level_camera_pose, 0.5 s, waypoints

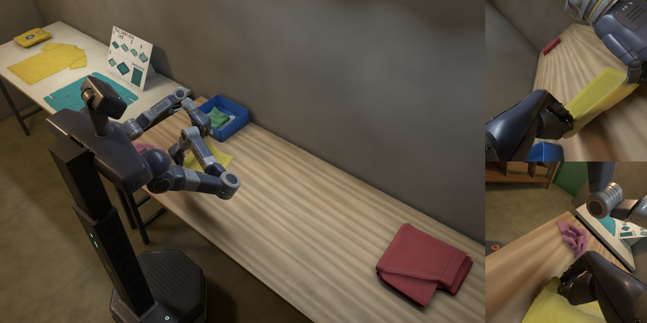R -391 1405 1461, 6 100 -4, -82 7 56, 2, tips 15 35 125, 21 53 126, 4 52 126, -13 47 122, -28 49 109. L -285 1374 1626, 6 100 -4, -79 7 61, 0, tips 15 -40 125, 21 -53 126, 4 -51 125, -13 -47 122, -28 -49 109. Base. Camera 2305, -4 69 72, 100 6 0
R402851615506600496418507556002t500500500i500500500m500500500r500500500l500500500 L429843657506600496421507561000t500500500i500500500m500500500r500500500l500500500 B500500500

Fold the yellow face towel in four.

R400854617505600497418506557000t503534484i498479490m500490495 L426846658504600497421505561000t504466483i498521491m501509495r500499500l500500501
